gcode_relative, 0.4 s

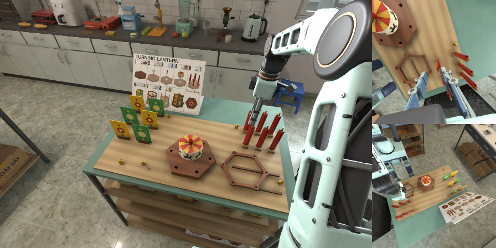R 590 23 221, 0 0 -100, 99 -12 0, 41. Base. Camera -1 155 720, 68 17 -71, 25 -97 0

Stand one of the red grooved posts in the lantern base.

G91 G1 X12.2 Y-16.2 Z-12.1 A0.0 B0.1 C5.1 S40.6
